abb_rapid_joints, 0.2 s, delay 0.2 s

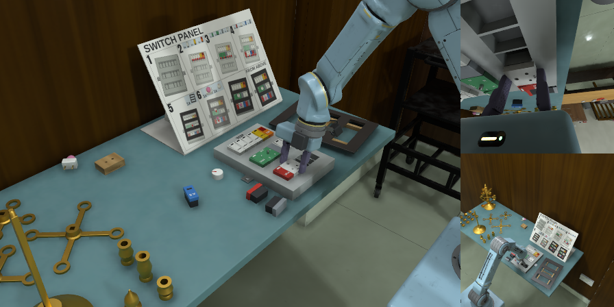R joints 1 32 1 119 14 36 -120, 500 34 866, 0 21 -98, -100 0 0, 44. Torso joints 483. Camera 52 750 1475, 57 -60 -57, -73 -69 0
MoveAbsJ [1.3,32.0,0.6,118.8,14.0,36.4,-120.3], vmax, fine, tool0;
g_MoveTo 43.8;
Set_torso [482.9];

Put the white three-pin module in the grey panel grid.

MoveAbsJ [0.6,32.1,0.1,118.3,13.3,37.0,-119.7], vmax, fine, tool0;
g_MoveTo 58.8;
